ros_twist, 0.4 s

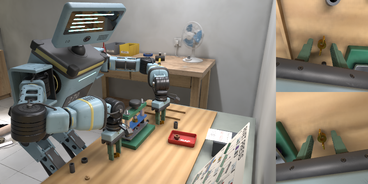R 425 -254 826, 0 0 -100, -16 -99 0, 44. L 539 93 832, 0 1 -100, -32 -95 0, 44. Base. Camera 773 -1002 1390, -29 90 -33, 95 31 -1

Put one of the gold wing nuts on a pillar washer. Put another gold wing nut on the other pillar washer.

right_twist: {linear: {x: 0.000, y: 0.000, z: 0.000}, angular: {x: 0.00, y: 0.00, z: 0.00}}
right_gripper: {position: 0.044}
left_twist: {linear: {x: -0.001, y: 0.000, z: -0.013}, angular: {x: 0.00, y: 0.00, z: 0.00}}
left_gripper: {position: 0.044}
cmd_vel: {linear: {x: 0.000, y: 0.000}, angular: {z: 0.000}}
